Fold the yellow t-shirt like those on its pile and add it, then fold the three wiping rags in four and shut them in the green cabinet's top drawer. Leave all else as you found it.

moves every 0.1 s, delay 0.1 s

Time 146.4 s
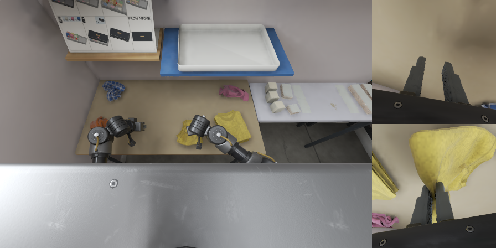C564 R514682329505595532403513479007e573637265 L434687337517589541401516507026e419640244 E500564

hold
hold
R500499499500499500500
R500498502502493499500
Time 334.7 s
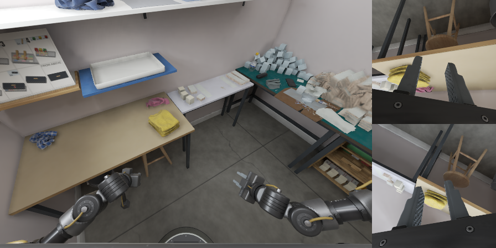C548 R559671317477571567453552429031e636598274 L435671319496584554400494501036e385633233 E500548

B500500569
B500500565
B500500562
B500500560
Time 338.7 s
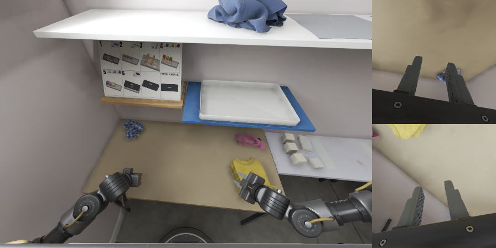C548 R560671316478571567452552429031e636598271 L435671319496584553400494501036e384633231 E500548

hold
hold
hold
hold
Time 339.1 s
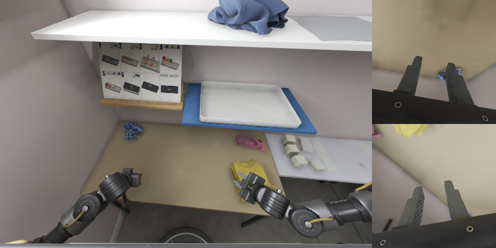C548 R560671317478571567452552429031e636598273 L435671320496584554400494501036e384633234 E500548

hold
hold
hold
hold
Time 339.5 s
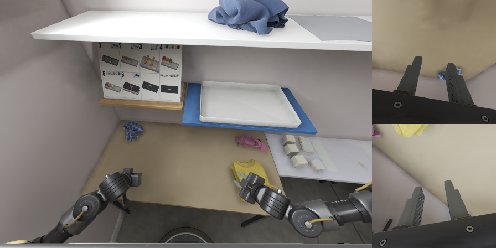C548 R560671316478571567452552429031e636598273 L435671319496584554400494501036e384633233 E500548

hold
E500506
E500523
E500543
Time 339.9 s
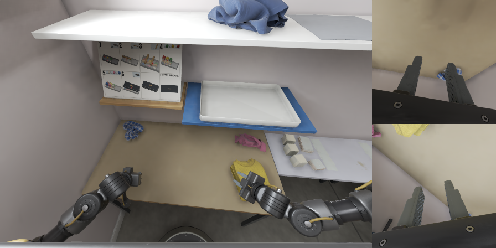C549 R560670317478571567452552429031e636598273 L435670320496584554400494501036e384633234 E500549

E500551
E500540
hold
hold
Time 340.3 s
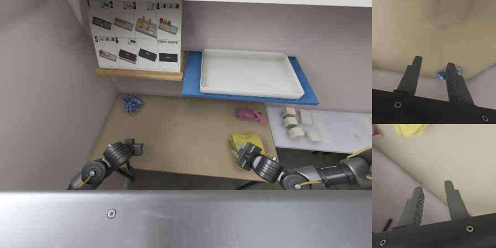C559 R560667320478571567453552429031e636594276 L435667323496584554400494501036e384629237 E500559

hold
hold
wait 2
R506502505500506502528
R511505511499512503500
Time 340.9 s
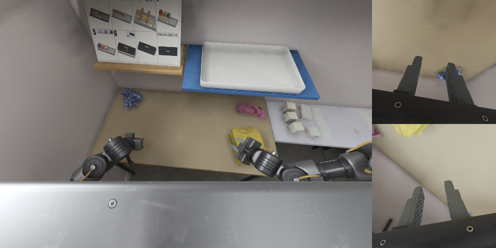C560 R560667320478571567453552429031e636594276 L435667323496584554400494501036e384629237 E500560

R515507515499517505500
R515506516499517505500
R516506515499517505500
R516506515499517504500
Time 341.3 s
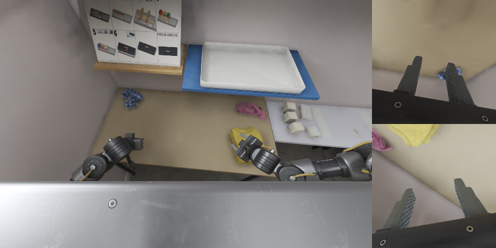C560 R565669324486571569438548438059e635596276 L435667323496584554400494501036e384629237 E500560

R516507514499518504500
R515507514499518504500e495503506
R516506514499517505500e496500506
R516506516499517505500e498498506
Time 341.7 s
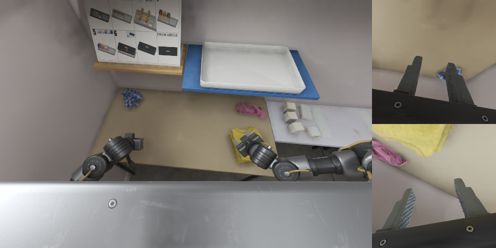C560 R570672330498571570423544454059e634597278 L435667323496584554400494501036e384629237 E500560

R520508521499517507500e503493503
R523508527499518508500
R528509532498518509500
R529509532498519510500
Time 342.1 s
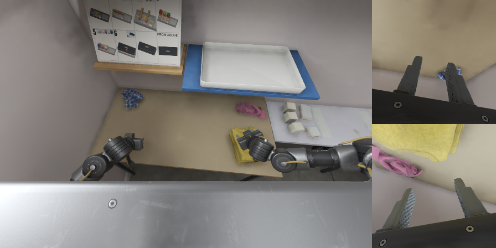C560 R577674338508572569411536472059e634595279 L435667323496584554400494501036e384629237 E500560

R529510532498519510500
R528510531498519511500e497501504
R528510532498519510500e495502507
R526509529498517510500e494502508
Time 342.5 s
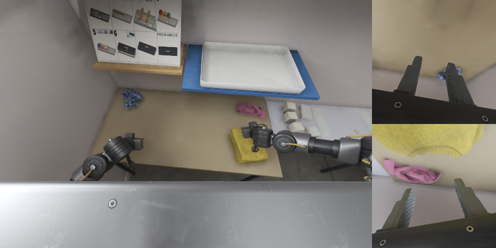C560 R589679352515576564403522497059e634594280 L435667323496584554400494501036e384629237 E500560

R517506519498512507500
R508503508
hold
hold
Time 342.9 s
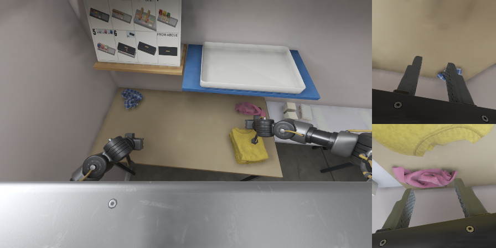C560 R595681358518578560402515510059e633595281 L435667323496584554400494501036e384629237 E500560

hold
hold
L504504513503501499500e476483531
L506509524507502497500e464472551
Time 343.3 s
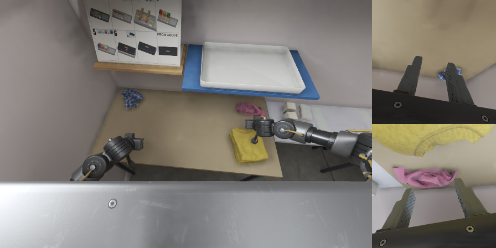C560 R595681358518578560402515510059e633595282 L435667323496584554400494501036e382628240 E500560

L504513533509502497500e470473551
L506517537511502496500e494490531
L509517544513503495500e508501521
L511517547515504495500e515507517
